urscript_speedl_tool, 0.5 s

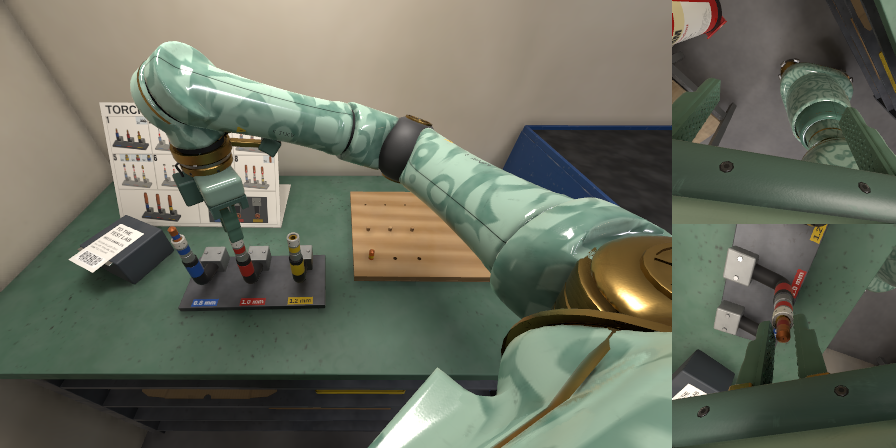R -167 312 312, 0 100 0, 58 0 -82, 19. L -408 212 -47, 0 100 0, 77 0 64, 110. Base. Head -40 44. Camera 510, 0 69 72, 100 0 0

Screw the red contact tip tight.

speedl(in_tool([0.001, -0.001, 0.001, 0.00, 0.00, 1.70]), a=5) # right
rq_move(255) # right
speedl(in_tool([0.000, 0.000, 0.000, 0.00, 0.00, 0.00]), a=5) # left
rq_move(0) # left
set_base([0.000, 0.000, 0.000])
set_head([0.00, 0.00])
